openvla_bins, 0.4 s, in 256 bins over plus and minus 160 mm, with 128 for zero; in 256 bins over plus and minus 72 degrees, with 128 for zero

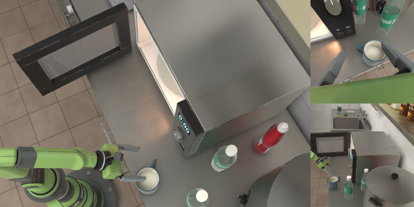R -59 213 1233, 81 16 56, 19 83 -53, 104. Camera 1374, 1 -36 -93

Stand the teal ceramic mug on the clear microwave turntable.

141 155 122 147 138 119 255
